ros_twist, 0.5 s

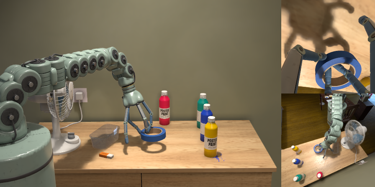R 343 -579 891, -24 -24 -94, -66 -66 34, 18, tips 0 -15 191, 103 -33 189, 9 12 191, -9 12 191, -103 -33 189. Camera -1261 -58 1654, 90 -29 -32, -31 -95 -2

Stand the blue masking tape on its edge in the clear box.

twist: {linear: {x: 0.027, y: 0.050, z: 0.064}, angular: {x: 0.23, y: -0.34, z: -0.02}}
gripper: {position: 0.003}
thumb: {thumb_x: 0.000, thumb_y: 0.000, thumb_z: 0.000}
index: {index_x: 0.000, index_y: 0.000, index_z: 0.000}
middle: {middle_x: 0.000, middle_y: 0.000, middle_z: 0.000}
ring: {ring_x: -0.004, ring_y: 0.001, ring_z: 0.001}
little: {little_x: 0.000, little_y: 0.000, little_z: 0.000}
